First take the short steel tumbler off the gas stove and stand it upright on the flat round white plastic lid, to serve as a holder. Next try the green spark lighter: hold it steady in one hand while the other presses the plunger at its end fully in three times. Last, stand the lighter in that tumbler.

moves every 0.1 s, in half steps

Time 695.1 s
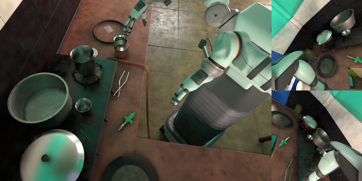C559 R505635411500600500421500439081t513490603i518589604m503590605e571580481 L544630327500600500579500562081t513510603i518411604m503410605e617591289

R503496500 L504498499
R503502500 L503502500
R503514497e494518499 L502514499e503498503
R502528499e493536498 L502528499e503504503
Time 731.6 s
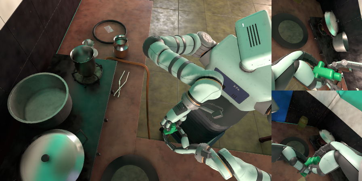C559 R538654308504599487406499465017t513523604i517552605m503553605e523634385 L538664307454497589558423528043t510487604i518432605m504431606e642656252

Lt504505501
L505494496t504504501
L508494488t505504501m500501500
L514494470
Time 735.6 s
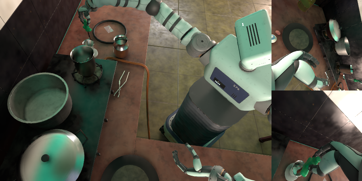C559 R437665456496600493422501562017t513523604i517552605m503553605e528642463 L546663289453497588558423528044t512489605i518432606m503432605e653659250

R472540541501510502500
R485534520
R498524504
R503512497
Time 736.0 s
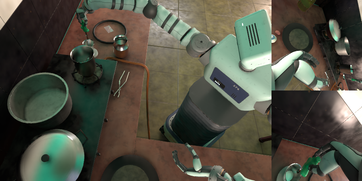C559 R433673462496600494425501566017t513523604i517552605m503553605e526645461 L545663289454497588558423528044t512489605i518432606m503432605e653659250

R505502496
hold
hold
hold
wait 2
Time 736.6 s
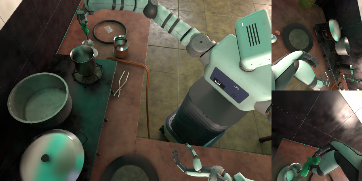C559 R433674462495600494425500566017t513523604i517552605m503553605e526645462 L546663289454497589558423528044t512489605i518432606m503432605e653659250

R505494496 L506498498
hold
hold
hold
R506504501500500503500
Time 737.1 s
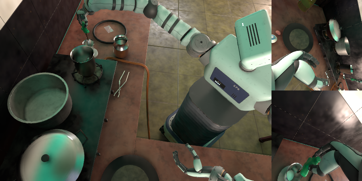C559 R433674461495600494425500566017t513523604i517552605m503553605e526645462 L546663289454497589558423528044t512489605i518432606m503432605e654659250

R506514501499500506500
R504526502
R506538501500500503500
R506544501
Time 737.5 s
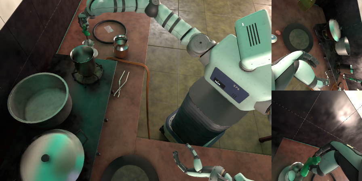C559 R433681462493600494425498566017t513523604i517552605m503553605e528645465 L546663289454497589558423528044t512489605i518432606m503432605e654659250

R503546500
R503548500
R503546500
R504540499
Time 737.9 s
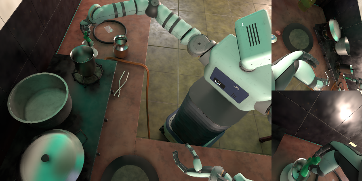C559 R433693462492600494425498566017t513523604i517552605m503553605e528647466 L546663289454497589558423528044t512489605i518432606m503432605e654659250

R504532499
R503520500
R503512500
R504504499
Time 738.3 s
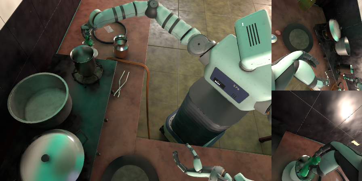C559 R433699462492600494425498566017t513523604i517552605m503553605e528648466 L546663289454497589558423528044t512489605i518432606m503432605e654659250

hold
hold
Rt501512497i500493498m500496499
Rt500504499i500497499m500499499
Rt500499500i500501500m500501500
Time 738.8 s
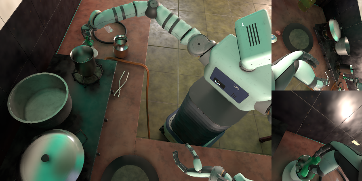C559 R433699462492600494425498566018t513522604i517553605m503553606e528648466 L546663289454497588558423528044t512489605i518432606m503432605e654659250

R503496500t500499500i500501500m500501500
Rt500499500i500502500m500502500
Rt500498500i500502500m500502500
Rt500495500i500507500m500507500
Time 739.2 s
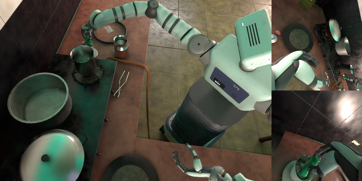C559 R433699462492600494425498566022t512520604i517555605m503555606e528648466 L546663289454497589558423528044t512489605i518432606m503432605e654659250

Rt500490500i500512500m500512500
Rt500490500i500512500m500512500
Rt500494500
hold
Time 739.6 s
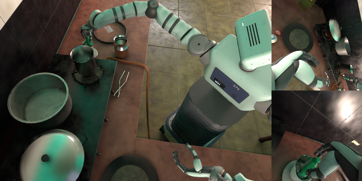C559 R433699462492600494425498566045t512511604i517568605m503568606e528648466 L546663289454497588558423528044t512489605i518432606m503432605e654659250

hold
R503494500
R503486500
R506474501
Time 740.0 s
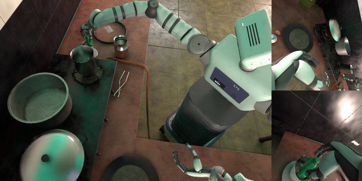C559 R433698462492600494425498566046t512510604i517569605m503569606e528648466 L546663289454497589558423528044t512489605i517432606m503432605e654659250

R507456502
R507440502
R508430504
R508422504
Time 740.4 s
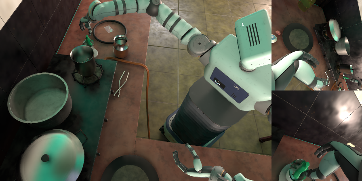C559 R434685463492600494425498566046t512510604i517569605m503569606e529645466 L546663289454497589558423528044t512489605i518432606m503432605e654659250

R508416504
R507414502
R507420502
R507430502
